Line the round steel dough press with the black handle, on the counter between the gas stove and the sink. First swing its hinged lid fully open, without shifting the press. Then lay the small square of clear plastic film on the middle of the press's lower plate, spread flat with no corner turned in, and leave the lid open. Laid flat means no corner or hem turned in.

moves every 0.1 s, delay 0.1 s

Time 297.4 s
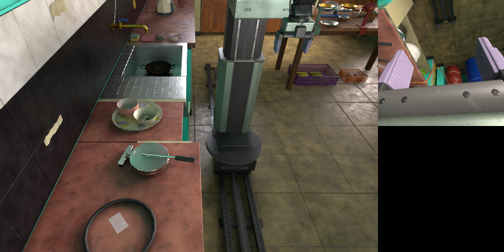C540 R597598474500600500600500500094e596549499

hold
B503500500
B511500500
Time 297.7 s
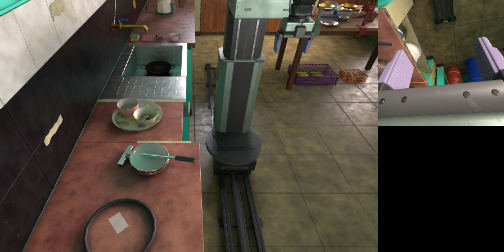C540 R597598474500600500600500500094e596549499

B522500500
B532500501
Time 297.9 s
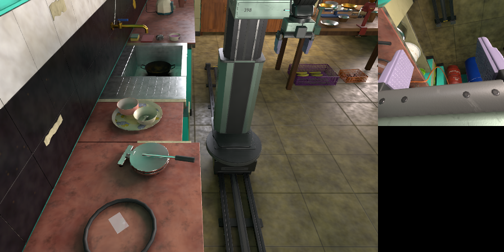C540 R597597471500600500600500500094e596549497

B542500501
B550500501
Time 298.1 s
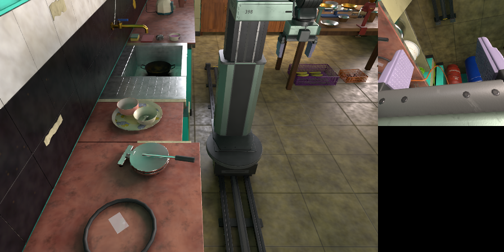C540 R597598463500600500600500500094e596549490

B556500500
B561500500
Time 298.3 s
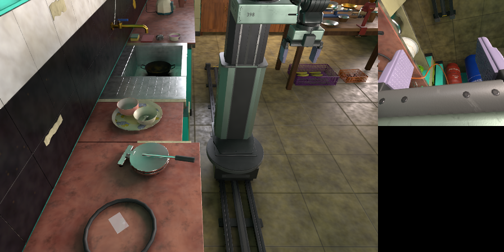C540 R597598451500600500600500500094e596549479

B564500501
B565500501
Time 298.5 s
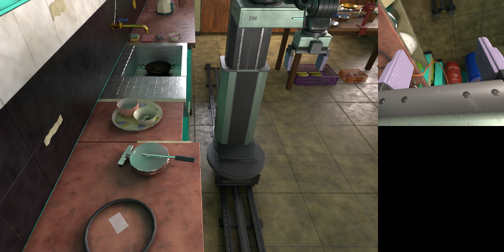C540 R597598437500600500600500500094e596549466

B565500501
B563500501
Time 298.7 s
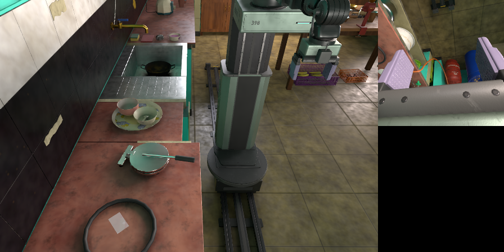C540 R597598422500600500600500500094e596549451

B558500501
B553500501
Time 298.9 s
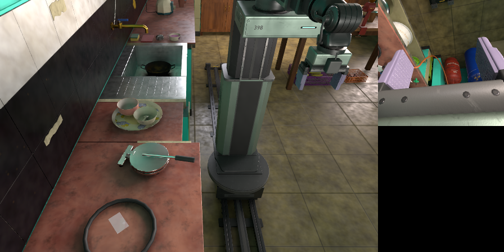C540 R598598412500600500600500500094e596549437

B546500501
B537500500
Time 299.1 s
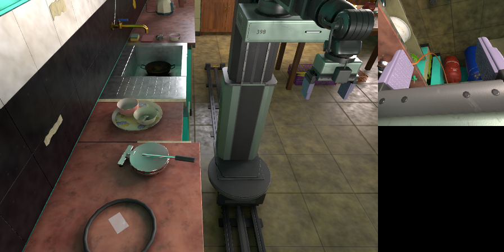C540 R598598397500600500600500500094e596549425

B528500500
B518500500
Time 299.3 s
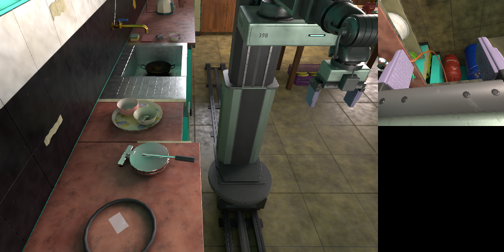C540 R598598389500600500600500500094e596549416

B508500500
hold
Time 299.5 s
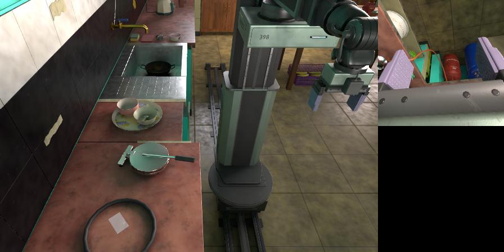C540 R598598386500600500600500500094e596549411

hold
hold
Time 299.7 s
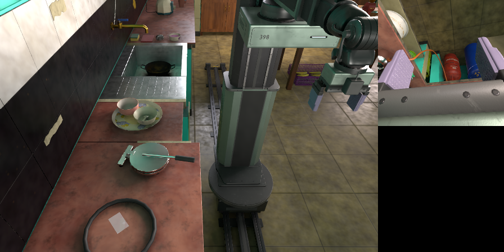C540 R598598386500600500600500500094e596549411

hold
hold
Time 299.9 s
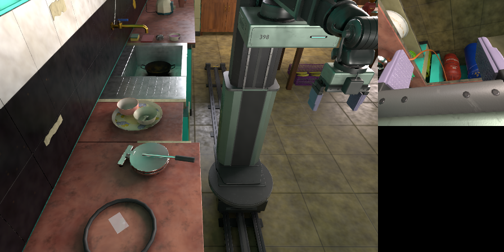C540 R598598386500600500600500500094e596549411

hold
R495500502500503500471
R489500505500507500500
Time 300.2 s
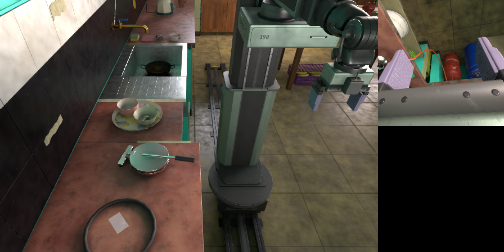C540 R598598386500600500600500500094e596549411

R479500510500514500500
R469500514500520500500
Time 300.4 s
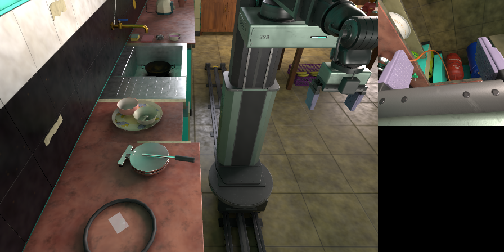C540 R596598387500600500600500495094e594549412

R461500517500525500500
R456500519500528500500
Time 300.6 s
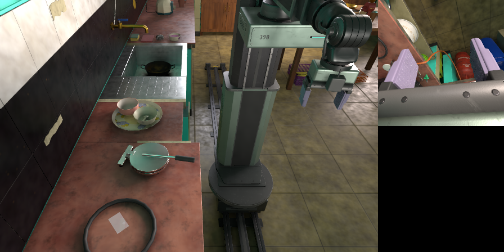C540 R589598390500600500598500480071e589549415

R454500520500529501500
R454500521500529501500
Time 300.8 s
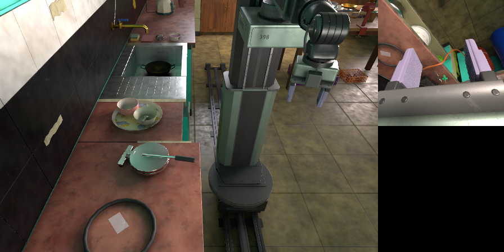C540 R579598394501600500591499459065e581549419

R455500521500529500500
R455500520501529500500
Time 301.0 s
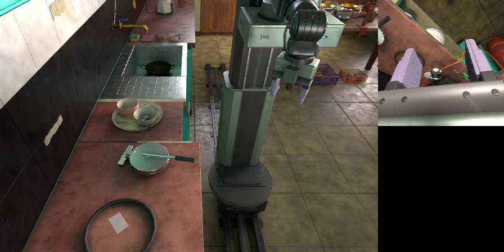C540 R569598399500600499580499440065e574549424

R454500520501530501500
R454500520500530501500
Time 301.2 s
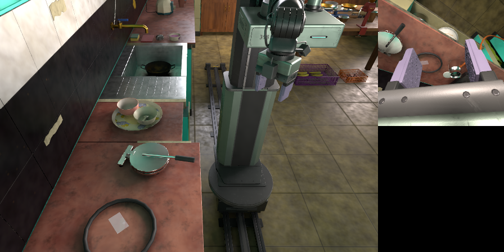C540 R559598403501600500565499424065e566549428

R454500520500529501500
R454500520501529501500
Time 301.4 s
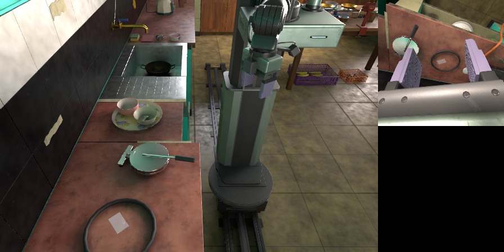C540 R549598408501600499545499411065e558549431

R454500520501529501500
R454500520500529501500
